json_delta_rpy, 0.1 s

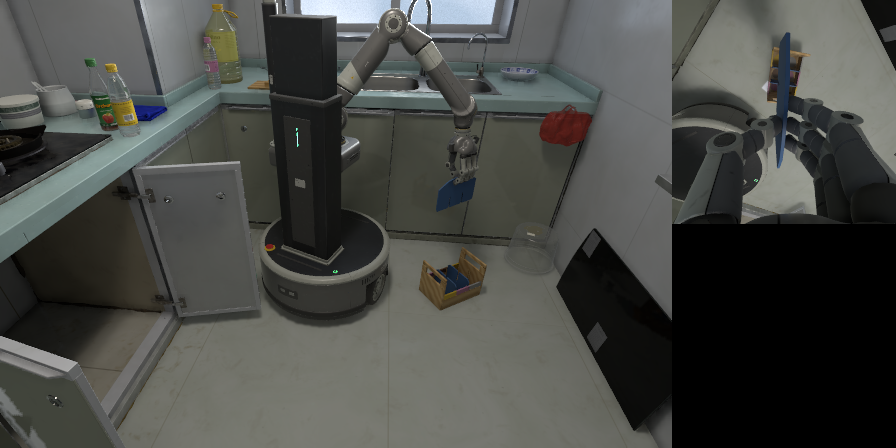R 259 -492 571, -6 -11 -99, -45 -89 13, 0, tips 0 -13 175, 30 10 177, 0 9 178, -30 9 178. Base. Camera -1214 -765 1253, 73 42 -54, 50 -87 0

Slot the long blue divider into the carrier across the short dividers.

{"arm": {"position": {"x": -5.7, "y": -9.0, "z": -25.9}, "rotation": {"roll": 0.0, "pitch": -0.1, "yaw": -1.3}}}
